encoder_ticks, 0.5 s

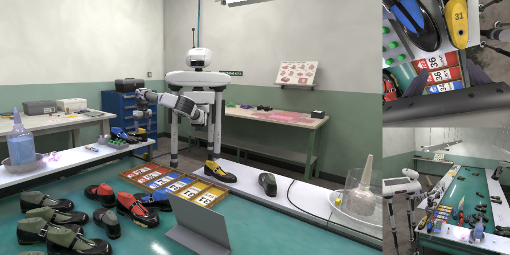R joints 14 110 72 125 63 93 -7, 292 -354 946, 1 0 -100, -70 71 0, 81. Torso joints 523. Base. Camera 1774 -180 1326, -97 8 -24, 8 100 2
2205,3300,2864,3470,2768,3107,1965,81,523,0,0,2048

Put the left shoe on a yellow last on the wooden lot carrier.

2427,3310,2906,3380,2787,3104,1850,81,523,0,0,2048
